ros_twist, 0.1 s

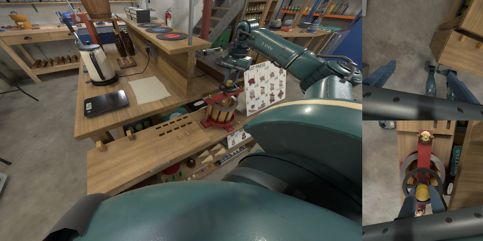R 404 -557 258, 0 0 -100, 98 18 0, 27. L 482 332 408, 0 0 -100, 0 -100 0, 110. Base. Head -35 46. Camera 95 -46 557, 56 -40 -72, -58 -82 0

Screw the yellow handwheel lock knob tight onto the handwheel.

right_twist: {linear: {x: 0.000, y: 0.000, z: 0.000}, angular: {x: 0.01, y: 0.01, z: -2.25}}
right_gripper: {position: 0.000}
left_twist: {linear: {x: 0.000, y: 0.000, z: 0.000}, angular: {x: 0.00, y: 0.00, z: 0.00}}
left_gripper: {position: 0.110}
cmd_vel: {linear: {x: 0.000, y: 0.000}, angular: {z: 0.00}}
head: {pan: 0.00, tilt: 0.00}
